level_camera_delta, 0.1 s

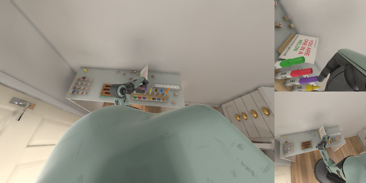R 53 605 347, 59 81 -4, 27 -15 95, 12, tips 19 35 148, 20 81 151, 8 52 88, -13 49 79. Base. Head -33 62. Camera 776, 0 88 47, 100 0 0

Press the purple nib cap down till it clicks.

R501512500496500501499t500500500i501495499m500501501r500500499 B500500500
